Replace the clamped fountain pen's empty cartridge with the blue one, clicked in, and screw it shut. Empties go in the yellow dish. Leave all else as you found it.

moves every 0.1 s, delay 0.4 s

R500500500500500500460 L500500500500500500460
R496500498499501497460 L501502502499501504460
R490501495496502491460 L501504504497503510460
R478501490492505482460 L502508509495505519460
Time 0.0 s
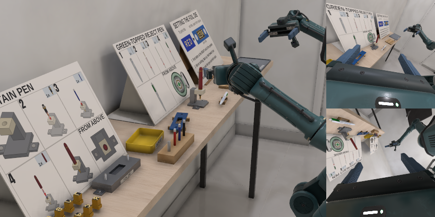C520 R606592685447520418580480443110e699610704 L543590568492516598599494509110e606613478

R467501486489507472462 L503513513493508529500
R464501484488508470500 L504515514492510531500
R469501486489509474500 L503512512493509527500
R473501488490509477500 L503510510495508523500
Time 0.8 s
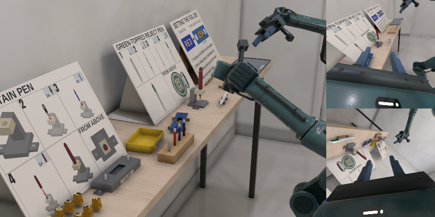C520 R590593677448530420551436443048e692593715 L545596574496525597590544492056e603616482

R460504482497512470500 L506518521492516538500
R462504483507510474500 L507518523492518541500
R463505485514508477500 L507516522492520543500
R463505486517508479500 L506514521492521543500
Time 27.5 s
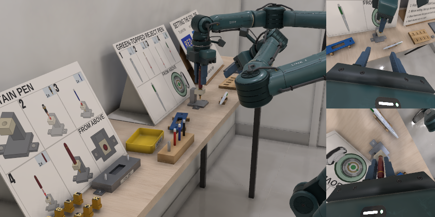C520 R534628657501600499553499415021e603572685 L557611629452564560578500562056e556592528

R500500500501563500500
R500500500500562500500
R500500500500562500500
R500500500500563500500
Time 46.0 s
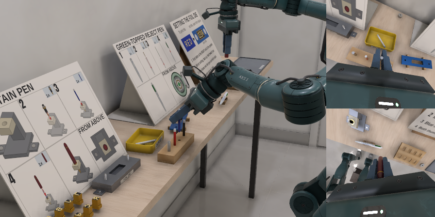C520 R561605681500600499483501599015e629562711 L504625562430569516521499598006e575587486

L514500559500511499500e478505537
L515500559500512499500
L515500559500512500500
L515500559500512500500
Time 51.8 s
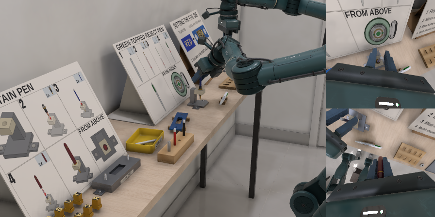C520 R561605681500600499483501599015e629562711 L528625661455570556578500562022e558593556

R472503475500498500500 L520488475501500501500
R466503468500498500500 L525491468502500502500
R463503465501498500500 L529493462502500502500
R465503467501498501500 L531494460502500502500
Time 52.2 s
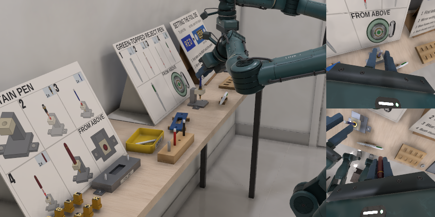C520 R558605679500600499483501599015e626562709 L532619656455569556578500562025e556591551

R471504473500498501500 L529494463502500501500
R478507481 L526495468502500501500
R485509488 L519497476
R492510493 L513499485501500500500
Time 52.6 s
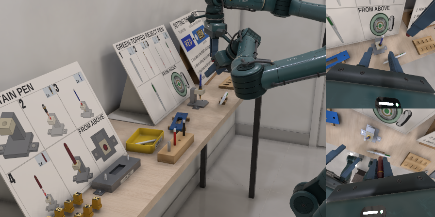C520 R547606669501600499481501598015e612562697 L541615645454567558578500562045e555591539

R497508497 L507499492
R499505499500499500500
L501500499
hold
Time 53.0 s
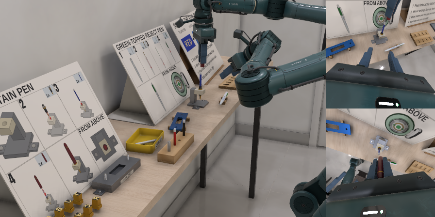C520 R535609658501600499479501598015e604563686 L553613630452564560578500562045e556592528

hold
R500503500
R500506500
R500509500
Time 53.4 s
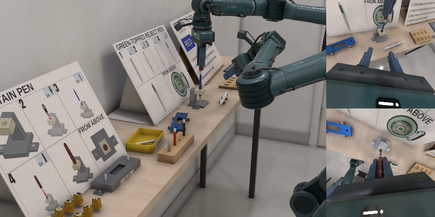C520 R534611657501600499478501598015e603564685 L555612628453564560578500562045e556592526

R500511500
R500515501
R500519501
R500522500
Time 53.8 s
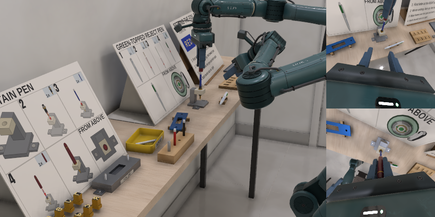C520 R534613657501600499478501598015e603564685 L555613628453564560578500562045e557592526

R500521500
R500517500
R500513500
R500510500
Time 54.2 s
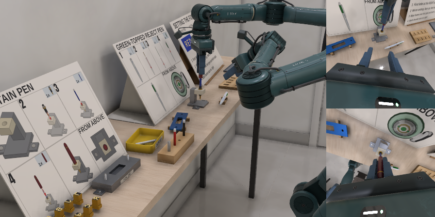C520 R534620657501600499478501598015e603567685 L555613628453564560578500562045e556592526

R500508500
hold
R500502500
hold
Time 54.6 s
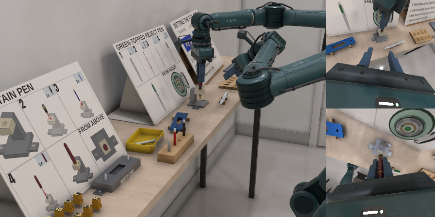C520 R534627657501600499478501598015e603571685 L555613628453564560578500562045e556592526

hold
R500502500500525500500
R500502500500550500500
R500502500500562500500
R500501500500562500500e501497501
R500501500500563500500
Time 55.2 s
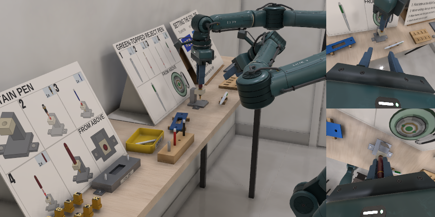C520 R534628657501600499478501598015e603572685 L555612628453564560578500562045e556592526

R500501500500563500500
R500501500500563500500
R500501500500563500500
R500501500500563500500
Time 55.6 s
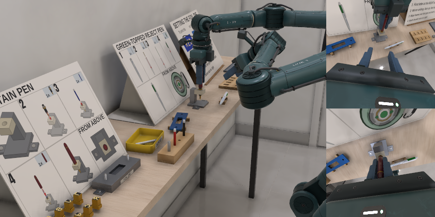C520 R534628657500600500553500585015e603571685 L555613628453564560578500562045e556592526

R500501500500563500500
R500501500500563500500
R500501500500562500500
R500501500500562500500
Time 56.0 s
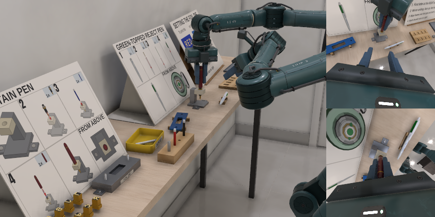C520 R534628657501600499598500522015e603571685 L555612628453564560578500562045e556592526

R500501500500563500500
R500501500500563500500
R500501500501563500500
R500501500500562500500
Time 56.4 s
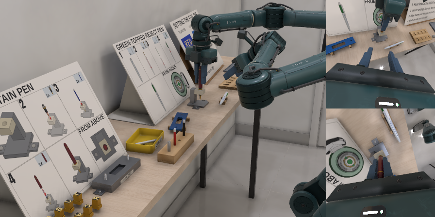C520 R534628657501600499570499429015e604571686 L555613628453564560578500562045e556592526

R500501500500562500500
R500501500500563500500
R500501500500563500500
R500501500500563500500
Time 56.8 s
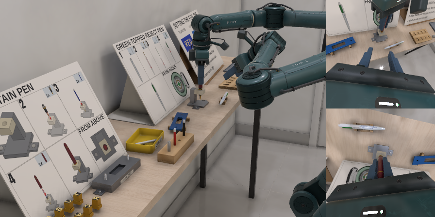C520 R534628657500600499488499401015e604572686 L555613628453564560578500562045e556592526

R500501500500563500500
R500500500500562499500
R500500500500562500500
R500500500500563500500
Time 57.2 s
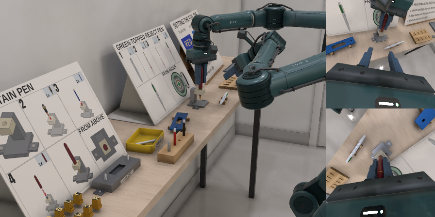C520 R534628657500600499415500448015e604572686 L555613628453564560578500562045e556592526

R500500500500559500500
R500500500500537500500
R500500500500515500500
hold
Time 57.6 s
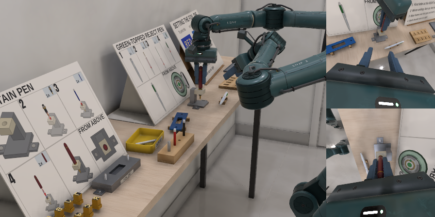C520 R534628657501600499403501523015e604572686 L555613628453564560578500562045e556592526

hold
R500500500500500500510
R500500500500500500506
hold
